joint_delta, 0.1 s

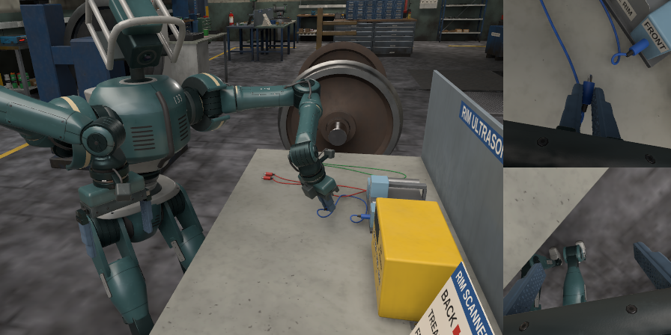R joints -29 129 30 117 -62 71 -138, 388 -284 203, 0 0 -100, 0 -100 0, 110. L joints 96 50 -112 107 -112 92 -44, 458 323 66, 10 47 -88, 97 -23 -1, 13. Torso joints 355. Base. Camera 1073 -591 633, -66 65 -38, 71 71 -2

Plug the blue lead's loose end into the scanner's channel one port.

L498476502483482467426487 B500500500
